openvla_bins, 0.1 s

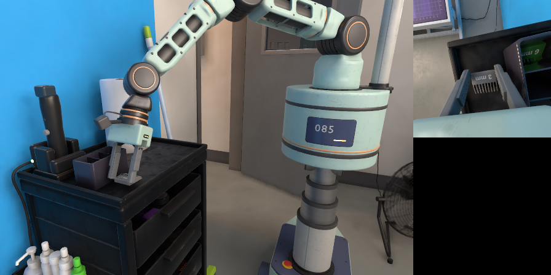R -191 96 569, -17 98 -9, -91 -12 40, 44. Camera 1118, 0 -96 -28

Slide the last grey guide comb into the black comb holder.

135 121 145 127 122 126 121
